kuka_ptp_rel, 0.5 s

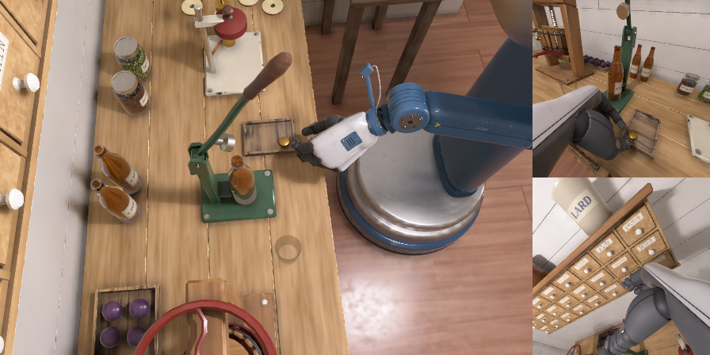R joints 66 40 -21 125 -114 83 -70, 667 -110 778, 22 92 -33, 95 -28 -14, 136, tips 21 -15 175, 30 148 177, 6 149 178, -18 150 173, -40 147 146. L joints -28 1 -11 129 -19 -50 73, 523 141 71, 46 -46 -76, -71 -71 -1, 6, tips 22 -46 176, 22 -86 178, 9 -62 106, -14 -57 94, -30 -55 84. Torso joints 587. Camera 618 623 1046, 1 -36 -93, -100 8 -4

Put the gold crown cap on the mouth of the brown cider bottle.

R: PTP_REL {A1 -0.06, A2 0.08, A3 0.11, A4 0.01, A5 0.08, A6 -0.02, A7 -0.04}
L: PTP_REL {A1 0.61, A2 1.15, A3 -1.11, A4 -1.10, A5 -1.38, A6 0.05, A7 2.32}
L: GRIP(6.1)
